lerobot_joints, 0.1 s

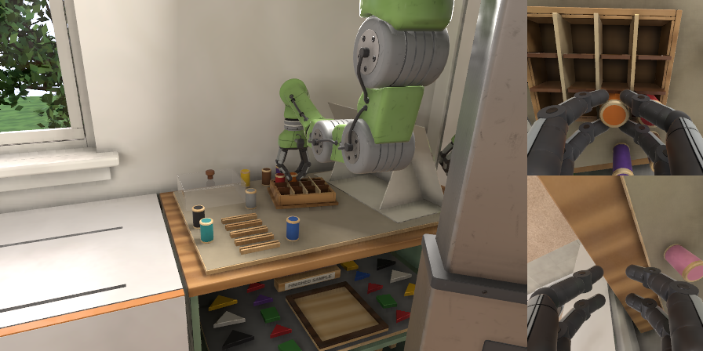R joints -9 38 28 34 157 104 53, 708 -53 81, 22 20 -96, -27 95 14, 24, tips 18 -20 147, 18 20 147, -18 20 147, -18 -20 147. L joints 30 11 55 42 125 141 30, 510 450 78, -2 -1 -100, -43 90 0, 11, tips 19 12 146, 18 -15 146, -18 -13 146, -18 12 146. Torso joints 665. Base. Camera -588 233 494, 90 26 -35, 28 -96 1
{"right_j1.pos": -9.4, "right_j2.pos": 38.0, "right_j3.pos": 28.2, "right_j4.pos": 34.3, "right_j5.pos": 156.8, "right_j6.pos": 103.7, "right_j7.pos": 52.9, "right_grip.pos": 19, "right_thumb_x.pos": 18.4, "right_thumb_y.pos": -19.8, "right_thumb_z.pos": 146.7, "right_index_x.pos": 18.4, "right_index_y.pos": 19.7, "right_index_z.pos": 146.5, "right_middle_x.pos": -18.4, "right_middle_y.pos": 19.7, "right_middle_z.pos": 146.5, "right_ring_x.pos": -18.4, "right_ring_y.pos": -19.7, "right_ring_z.pos": 146.5, "left_j1.pos": 30.4, "left_j2.pos": 11.0, "left_j3.pos": 55.0, "left_j4.pos": 42.3, "left_j5.pos": 125.2, "left_j6.pos": 141.1, "left_j7.pos": 30.3, "left_grip.pos": 9, "left_thumb_x.pos": 19.0, "left_thumb_y.pos": 12.2, "left_thumb_z.pos": 146.3, "left_index_x.pos": 18.4, "left_index_y.pos": -14.8, "left_index_z.pos": 146.5, "left_middle_x.pos": -18.4, "left_middle_y.pos": -13.3, "left_middle_z.pos": 146.5, "left_ring_x.pos": -18.4, "left_ring_y.pos": 12.0, "left_ring_z.pos": 146.2, "t1.pos": 664.9, "forward.pos": 0.0, "left.pos": 0.0, "turn_left.pos": 0.0}

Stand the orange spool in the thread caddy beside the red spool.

{"right_j1.pos": -9.4, "right_j2.pos": 38.0, "right_j3.pos": 28.2, "right_j4.pos": 34.3, "right_j5.pos": 156.8, "right_j6.pos": 103.7, "right_j7.pos": 52.8, "right_grip.pos": 19, "right_thumb_x.pos": 18.4, "right_thumb_y.pos": -20.3, "right_thumb_z.pos": 146.1, "right_index_x.pos": 18.4, "right_index_y.pos": 20.0, "right_index_z.pos": 146.6, "right_middle_x.pos": -18.4, "right_middle_y.pos": 20.0, "right_middle_z.pos": 146.6, "right_ring_x.pos": -18.4, "right_ring_y.pos": -20.0, "right_ring_z.pos": 146.6, "left_j1.pos": 30.4, "left_j2.pos": 11.0, "left_j3.pos": 55.1, "left_j4.pos": 42.2, "left_j5.pos": 125.1, "left_j6.pos": 141.3, "left_j7.pos": 30.2, "left_grip.pos": 8, "left_thumb_x.pos": 18.0, "left_thumb_y.pos": 13.7, "left_thumb_z.pos": 145.8, "left_index_x.pos": 18.4, "left_index_y.pos": -15.3, "left_index_z.pos": 146.0, "left_middle_x.pos": -18.4, "left_middle_y.pos": -13.3, "left_middle_z.pos": 146.0, "left_ring_x.pos": -18.4, "left_ring_y.pos": 13.5, "left_ring_z.pos": 145.7, "t1.pos": 664.9, "forward.pos": 0.2, "left.pos": 0.1, "turn_left.pos": 0.0}
